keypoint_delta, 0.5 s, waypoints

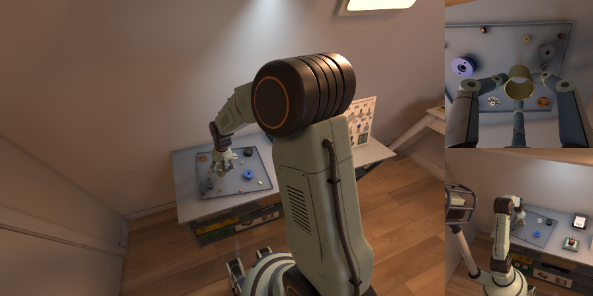R -3 608 417, 0 100 0, -93 0 38, 44, tips 0 -30 146, 27 16 146, -26 15 146. Base. Camera 1515, 0 74 67, 100 0 0

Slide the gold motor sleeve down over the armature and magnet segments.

R572414515487499506516500494t500513495i484491494m515492494 B500500500
